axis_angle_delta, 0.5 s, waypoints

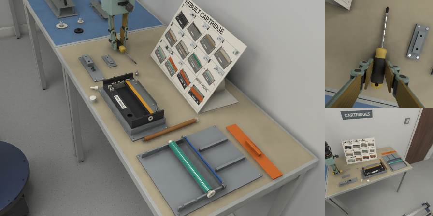R 752 -2 20, -1 -1 -100, -99 -12 1, 31. Base. Camera 197 -1220 818, 43 62 -66, 86 -50 8

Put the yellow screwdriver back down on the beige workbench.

position: 0.0 0.1 -0.1; rotation: 0.76 -0.65 -0.04 0.4; gripper: 4.6
base: 0.0 0.0 0.0
